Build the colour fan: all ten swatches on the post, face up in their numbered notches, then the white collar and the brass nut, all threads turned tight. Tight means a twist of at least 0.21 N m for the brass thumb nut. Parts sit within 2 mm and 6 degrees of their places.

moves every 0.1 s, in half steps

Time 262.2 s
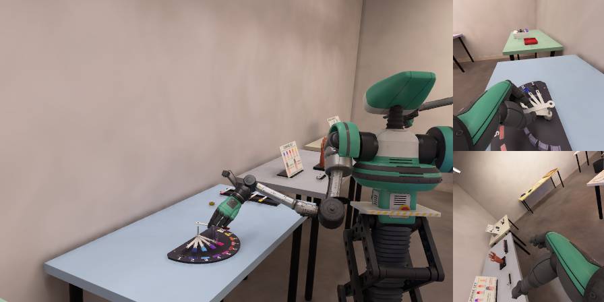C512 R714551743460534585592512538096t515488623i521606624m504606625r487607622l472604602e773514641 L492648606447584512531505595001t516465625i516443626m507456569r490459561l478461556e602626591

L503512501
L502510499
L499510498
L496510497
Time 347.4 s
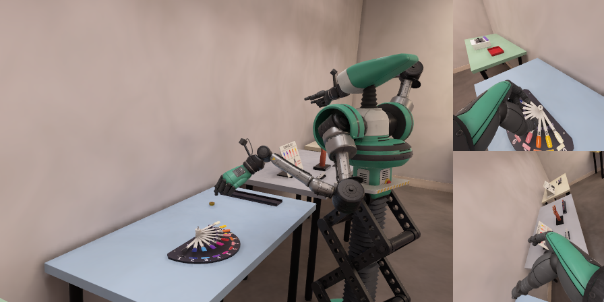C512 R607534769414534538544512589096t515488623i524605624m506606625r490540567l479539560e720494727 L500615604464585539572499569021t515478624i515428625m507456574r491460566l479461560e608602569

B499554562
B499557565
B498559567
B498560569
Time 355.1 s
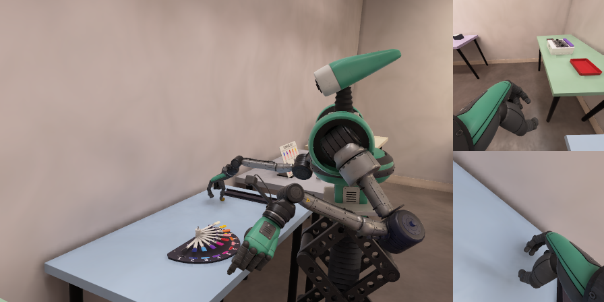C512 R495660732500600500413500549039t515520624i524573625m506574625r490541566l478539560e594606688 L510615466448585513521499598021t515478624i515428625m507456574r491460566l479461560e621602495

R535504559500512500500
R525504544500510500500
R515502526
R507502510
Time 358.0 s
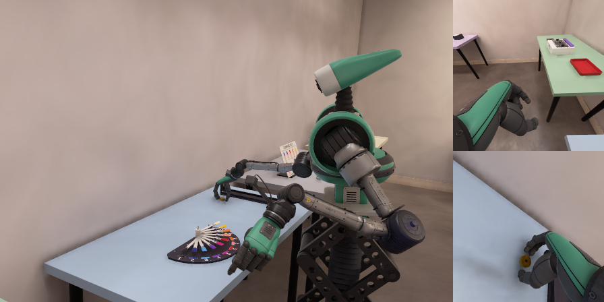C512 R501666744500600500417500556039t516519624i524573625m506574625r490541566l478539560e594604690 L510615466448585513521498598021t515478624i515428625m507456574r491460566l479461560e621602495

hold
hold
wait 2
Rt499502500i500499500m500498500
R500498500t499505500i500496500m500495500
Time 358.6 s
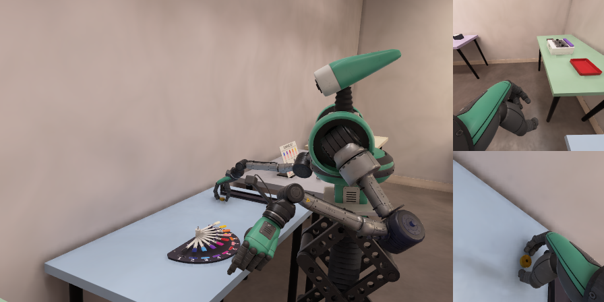C512 R501666744500600500417500556037t515521624i524573625m506573625r490541566l478539560e595605690 L510615466448585513521499598021t515478624i515428625m507456574r491460566l479461560e621602495

hold
Ri500496500m500495500
Rt500503500i500496500m500495500
Rt500503500m500495500
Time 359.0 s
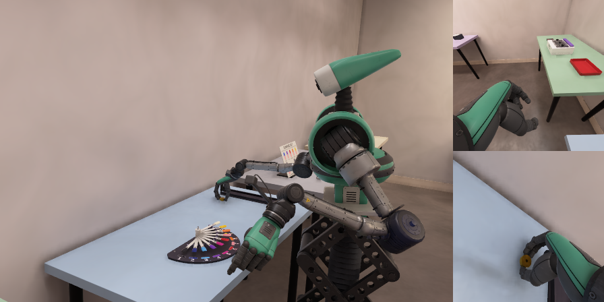C512 R501666744500600500417500556026t515525624i524567625m506566625r490541566l478539560e595605690 L510615466448585513521499598021t515478624i515428625m507456574r491460566l479461560e621602495

Rt500503500i500496500m500495500
Rt500503500i500496500m500495500
Rt500499500m499500500
Ri500496500
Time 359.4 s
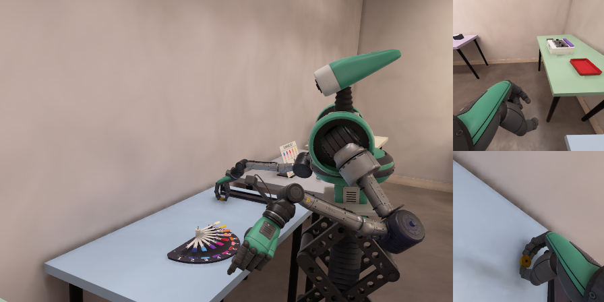C512 R501666744500600500417500556024t515525624i524564625m506563626r490541566l478539560e595605690 L510615466448585513521499598021t515478624i515428625m507456574r491460566l479461560e621602495

Rt501504499i499500500m500497499l501500499
R502490499t501509499i499499500m500495499r500500498l501500497
R500478496t501506499i499501500m500497499r500500497
R492454480500492500500i500499499l500500497
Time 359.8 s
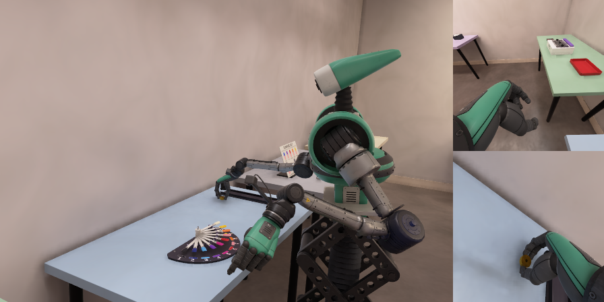C512 R501663743500600500417500555022t515527624i524565626m506563626r490541563l479539557e596605691 L510615466448585513521499598021t515478624i515428625m507456574r491460566l479461560e621602495

R484436459500480500500i500498499m500497499r500500497l500500498
R472418429500466500500t500505499i500497499l500500498
R464416404499454498500t500506499m500496499r499501498l500501498
R460424381499446498500t500507499r499501498l500501498
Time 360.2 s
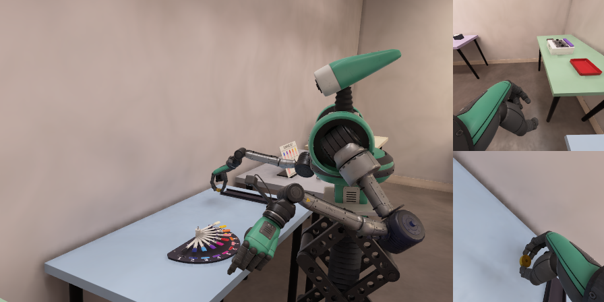C512 R495647728500600501405500532022t515527624i524564625m506562626r490541560l479540555e598604692 L510615466448585513521499598021t515478624i515428625m507456574r491460566l479461560e621602495

R459440371497440499500r500501498l500501498
R459462364498438501500i499497499m500496498r500501498l500501498
R461480363498436501500t499507498r500501498
R465494361497436499500
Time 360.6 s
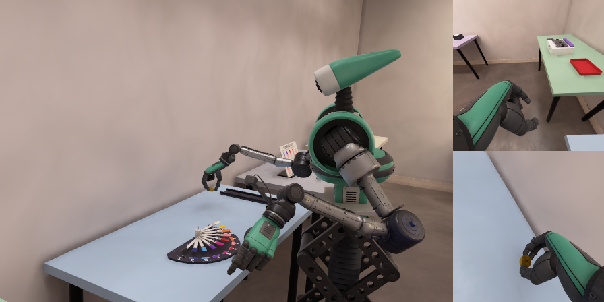C512 R487641701500600501401500490021t515527624i523564625m506562625r490542558l478541553e593604690 L510615466448585513521499598021t515478624i515428625m507456574r491460566l479461560e621602495

R466498360497436499500
R471500360498436501500
R475500360498438501500
R478498361498438501500
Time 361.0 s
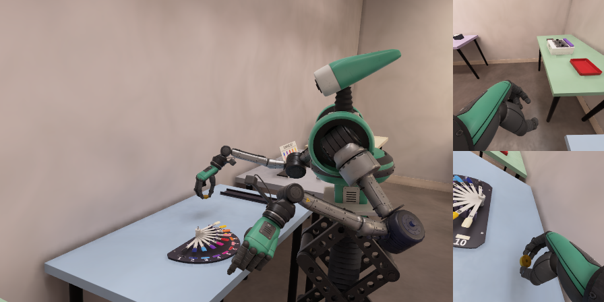C512 R481641672500600500415500448021t514527624i523564625m506562625r490542558l478541552e584604684 L510615466448585513521499598021t515478624i515428625m507456574r491460566l479461560e621602495

R480498360498438501500
R484498360497438499500
R488498358497438499500
R492498358498438501500
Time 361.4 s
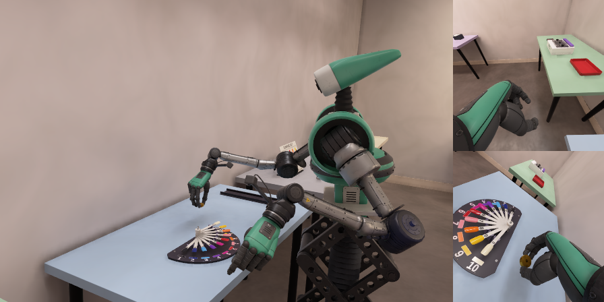C512 R478641643500600499446499416021t514527624i523564625m506562625r490542558l478541552e572601674 L510615466448585513521499598021t515478624i515428625m507456574r491460566l479461560e621602495

R495500359500438500500
R497502367500442500500
R501502378500448500500
R503506404498460501500
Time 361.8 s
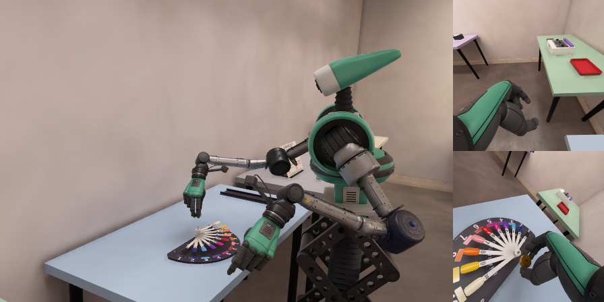C512 R477641617501600500483500402021t514527624i523564625m506562625r490542558l478541552e560595659 L510615466448585513521499598021t515478624i515428625m507456574r491460566l479461560e621602495

R503508431498470501500
R501508466500484500500e482478478
R500506487500494500500e489484497
Re496492506
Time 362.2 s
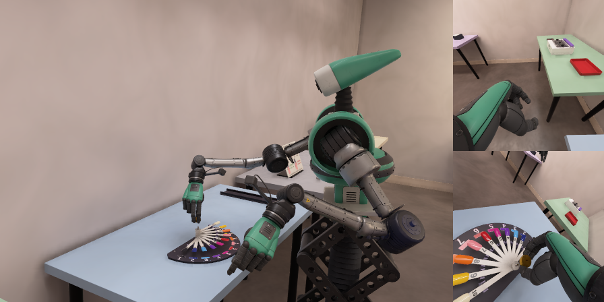C512 R477643609501600499493499400021t514527624i523564625m506562625r490542558l478541552e555590653 L510615466448585513521499598021t515478624i515428625m507456574r491460566l479461560e621602495

hold
hold
Re497496508
R500500500
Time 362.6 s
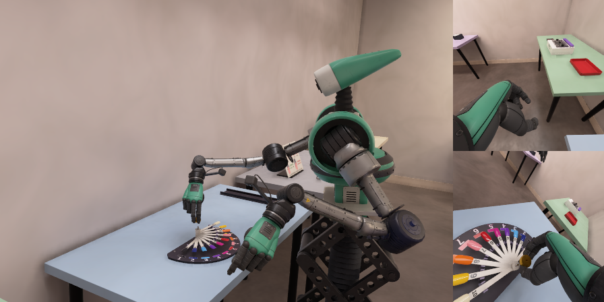C512 R477643610501600499493499400021t514527624i523564625m506562625r490542558l478541552e555589654 L510615466448585513521498598021t515478624i515428625m507456574r491460566l479461560e621602495

hold
hold
hold
R504506503501500502500
R507512505502502504500
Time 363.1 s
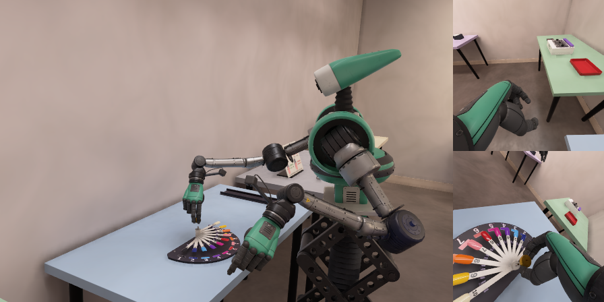C512 R477644610500600499493499400021t514527624i523564625m506562625r490542558l478541552e555589655 L510615466448585513521498598021t515478624i515428625m507456574r491460566l479461560e621602495

R508514507
R505512504
R502510499
R502508499
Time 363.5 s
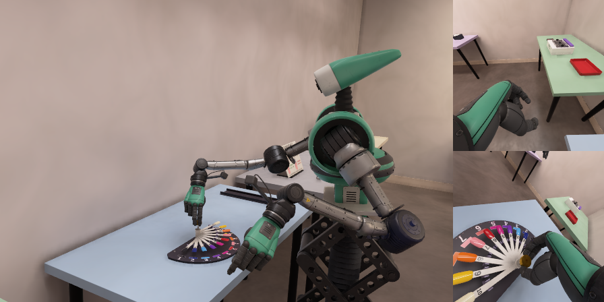C512 R478647611499600500492500400021t514527624i523564625m506562625r490542558l478541552e557592656 L510615466448585513521499598021t515478624i515428625m507456574r491460566l479461560e621602495

hold
R500500500
Rt501507499i500498500m500495499
hold
hold
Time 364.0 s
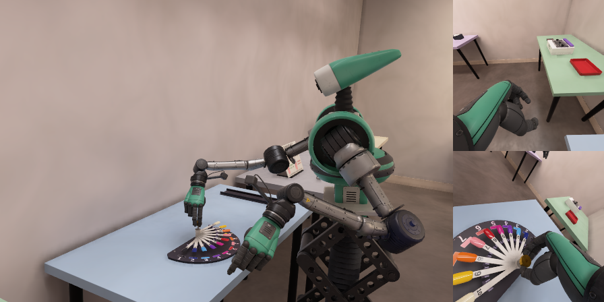C512 R478647611499600500492500400021t515527624i524564625m506562626r490542558l478541552e557592656 L510615466448585513521499598021t515478624i515428625m507456574r491460566l479461560e621602495

hold
hold
R500500500502500499500
R498502501
R498504501501498497500
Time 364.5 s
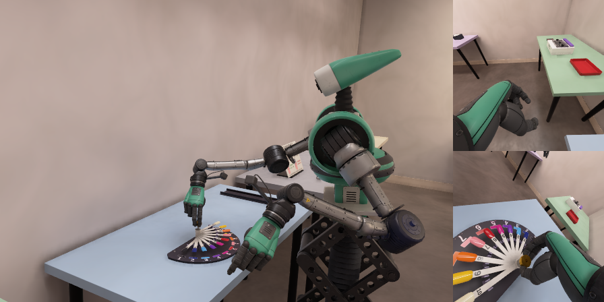C512 R478647611500600501492501400021t515527624i524564625m506562626r490542558l478541552e557591655 L510615466448585513521499598021t515478624i515428625m507456574r491460566l479461560e621602495

R501506502
R501504502
R501506502
R500506500
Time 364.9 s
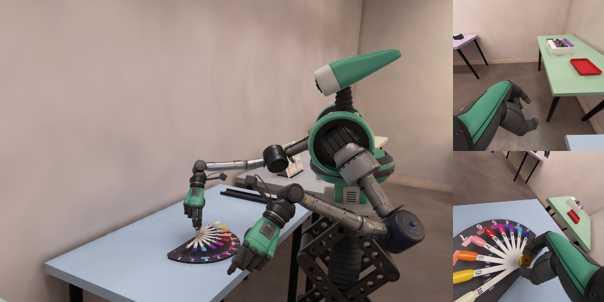C512 R478648611500600500493501400021t515527624i524564625m506562626r490542558l478541552e556590654 L510615466448585513521499598021t515478624i515428625m507456574r491460566l479461560e621602495

R500508500
R500508500
R500508500t499507498m500495497
R500506500
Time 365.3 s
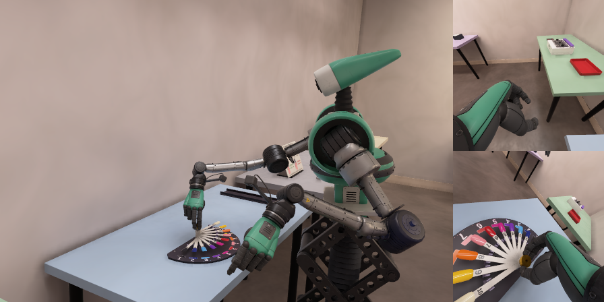C512 R478650611500600501493501400021t515527624i524564625m506562625r490542558l478541552e556590654 L510615466448585513521498598021t515478624i515428625m507456574r491460566l479461560e621602495

R500498500
R501498502
hold
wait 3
R500500500500502500500
